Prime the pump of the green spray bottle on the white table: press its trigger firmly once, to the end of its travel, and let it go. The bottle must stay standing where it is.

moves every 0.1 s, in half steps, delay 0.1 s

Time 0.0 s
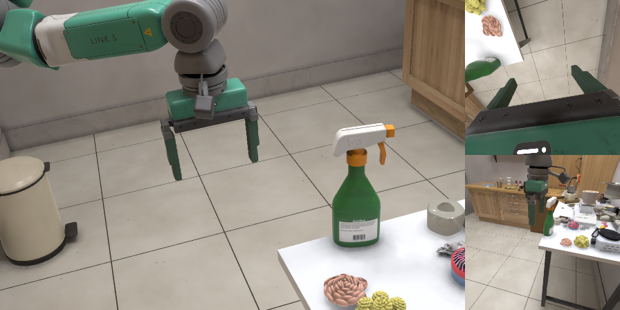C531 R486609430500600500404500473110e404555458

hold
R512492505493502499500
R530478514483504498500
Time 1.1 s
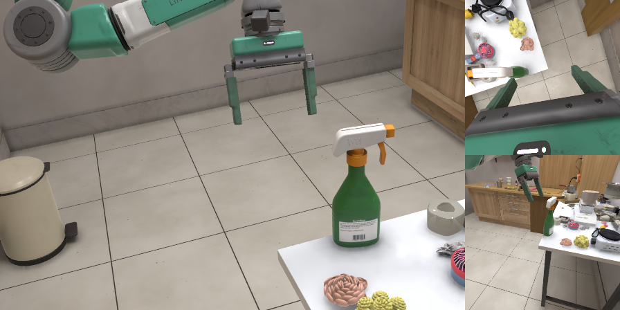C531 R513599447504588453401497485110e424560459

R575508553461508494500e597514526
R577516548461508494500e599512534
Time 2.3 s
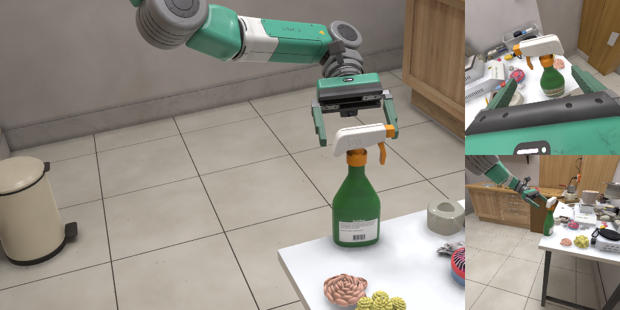C531 R546617455501539408400503500110e471561479

hold
hold
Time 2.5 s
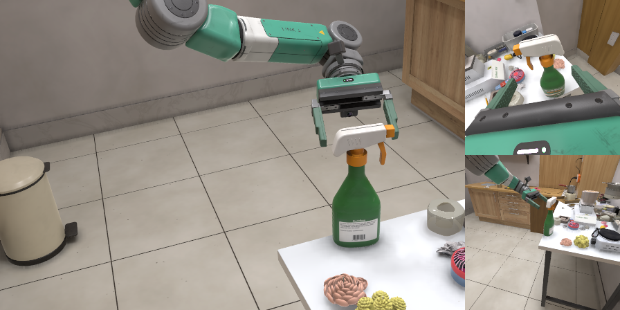C531 R546617455501539408400503500110e471561478

R500508475487500500491
R502514452475502500480
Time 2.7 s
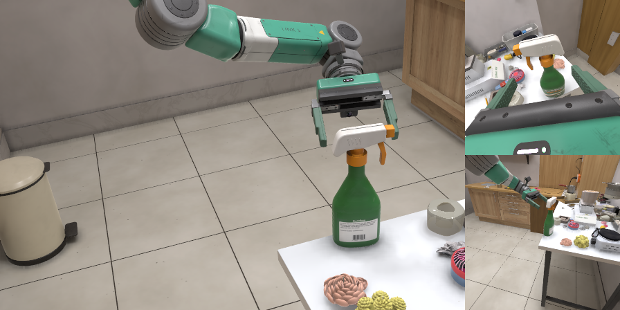C531 R546617455501538408400503500110e471561478

R502514438470502500500
R502510438471500501469
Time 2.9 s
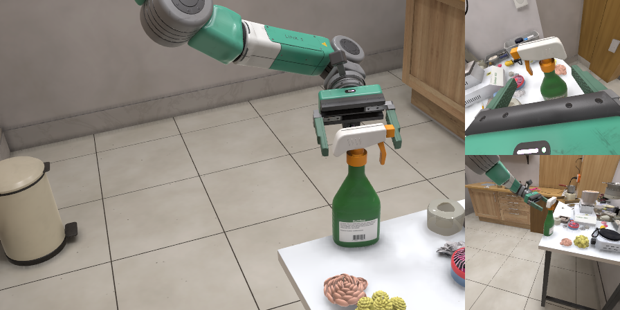C531 R546619449500528404400503501110e473561480

R500506448482500500500
R500502466494500501460
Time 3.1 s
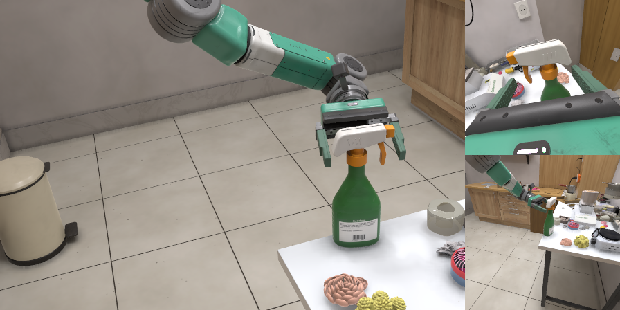C531 R546620442500518402400502501102e477560482

R500502482500500500476
R498502492500500500486
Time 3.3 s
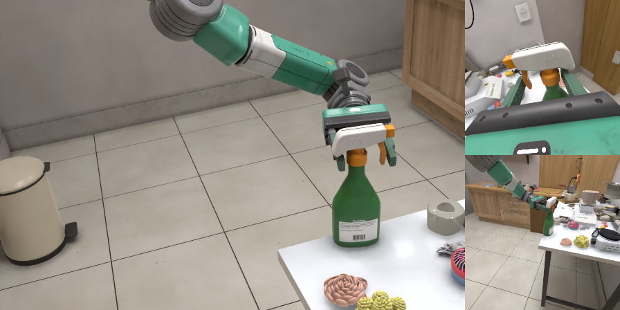C531 R546620440500517402400503501071e477559482

R498502496501500502500
R497502499501500502490
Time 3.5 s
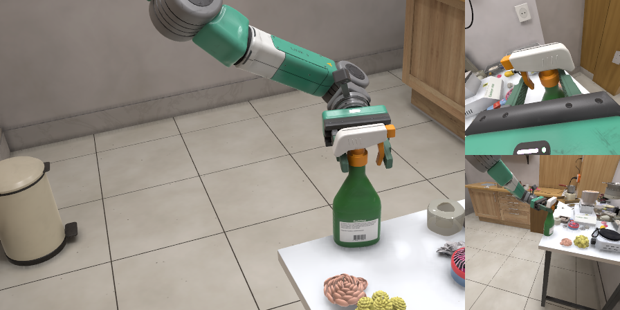C531 R546620439499517401400502501059e477559482

R496502500501500502500
R494502501499500503490
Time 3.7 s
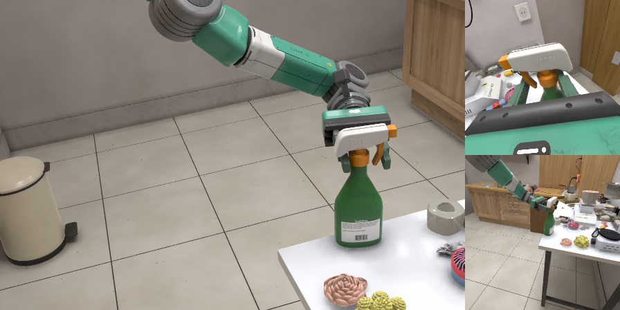C531 R546620439499518402400502501053e477559482

R494502501500500504490
R496502500501500502490
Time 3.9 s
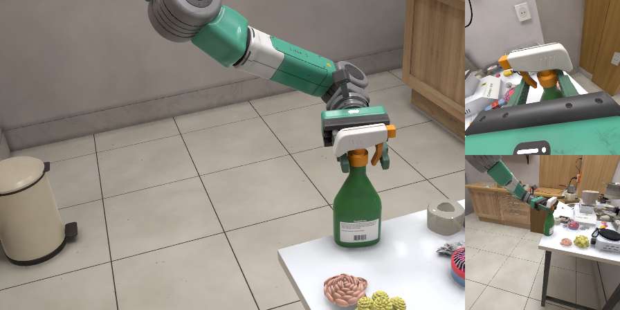C531 R545620439499517401400501501053e477559482

hold
hold
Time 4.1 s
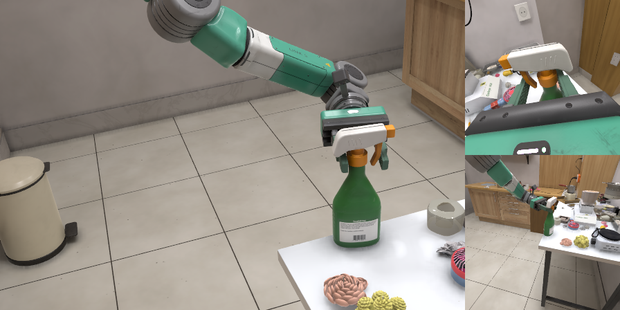C531 R545620439499518402400500501053e476560481

hold
R500500500500500500504
R503500501499500498510
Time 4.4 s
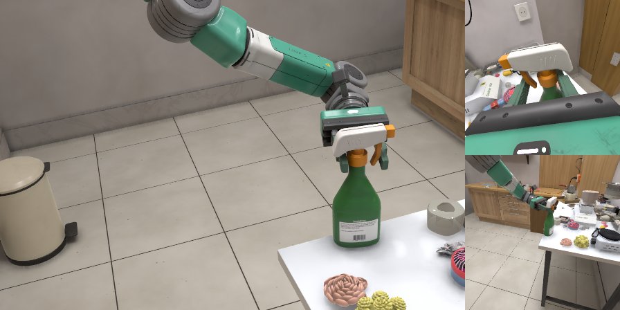C531 R545620439499518402400500501053e476560481

R506500499501500497504
R507500501500500496507
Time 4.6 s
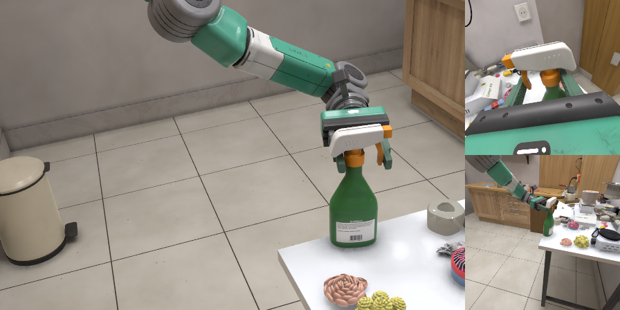C531 R545620439499517401400501501064e477560482

hold
R503500501
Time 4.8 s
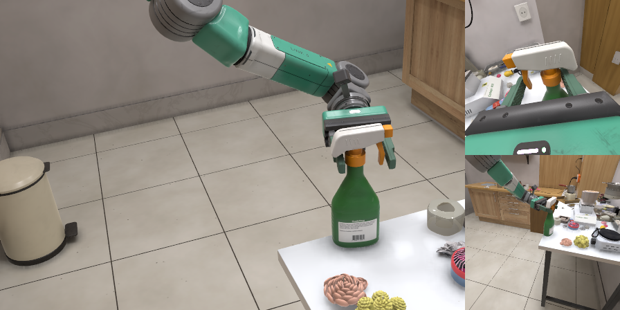C531 R546620439499517401400502501070e477559482

hold
R503500501500500500520
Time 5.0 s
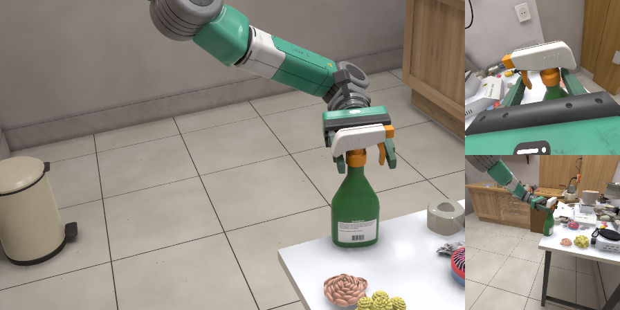C531 R546620439499517401400503501070e478559482

R499500507
R500500518503500501520
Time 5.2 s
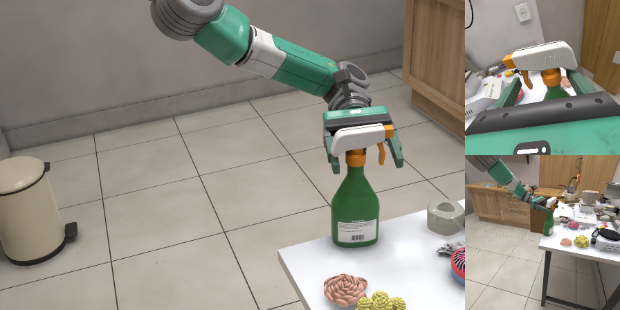C531 R546620439499517401400503501090e478559483

R499498541512500501500e488502490
R499492559520498499500e477506483
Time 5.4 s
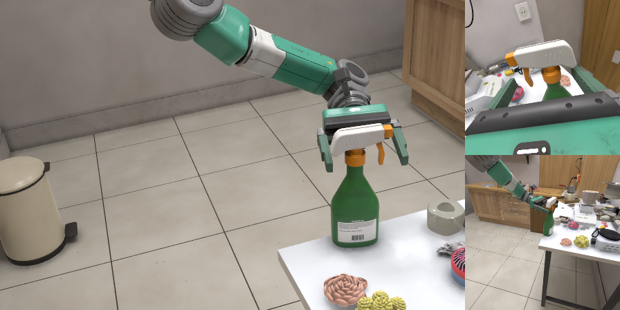C531 R546620441499519402400502501110e478559483

R499486559524498499500e475508482
R499484550522500500500e476506485
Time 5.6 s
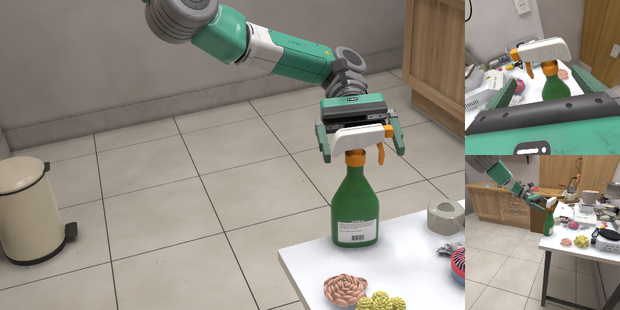C531 R546619448500527404400503500110e476560481

R499482541521500501500e483506489
R499482541521500501500
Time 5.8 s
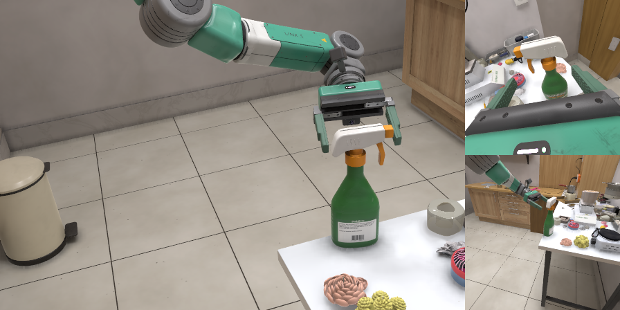C531 R546617453501534406400503500110e473561479

R498474544521500501500
R500466543518500500500
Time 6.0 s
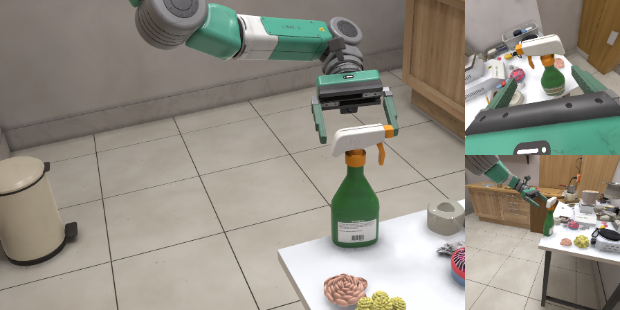C531 R546615457501542409400503500110e471561478

R500476527
hold
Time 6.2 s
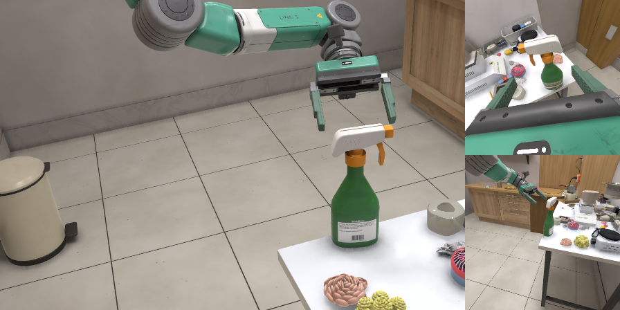C531 R546612462501547412400503500110e470562478

hold
R499500498
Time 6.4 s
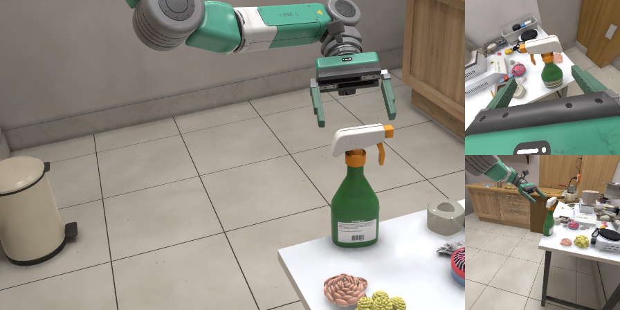C531 R546611462501547412400503500110e470562478

hold
hold
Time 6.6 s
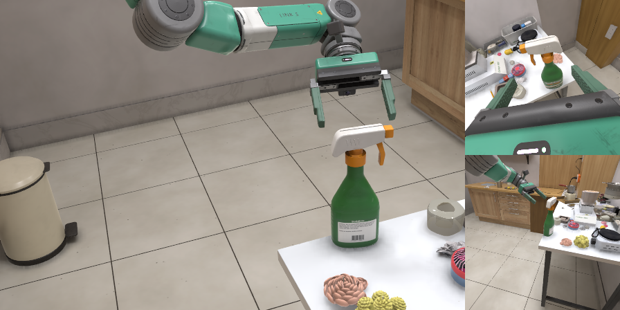C531 R546611462501547412400503501110e470562478

hold
hold
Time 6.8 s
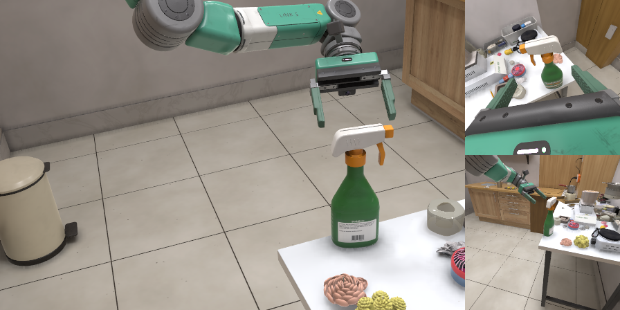C531 R546611462501547412400503501110e470562478

hold
hold
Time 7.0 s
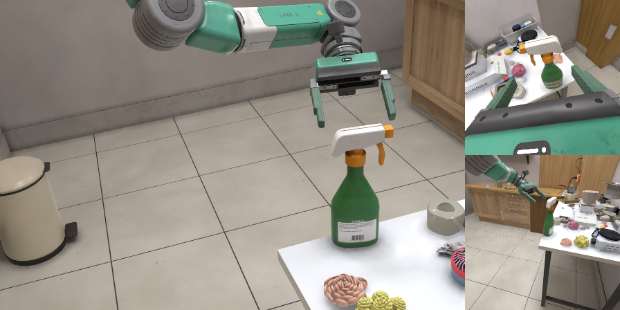C531 R546611462501547412400503501110e470562478

done
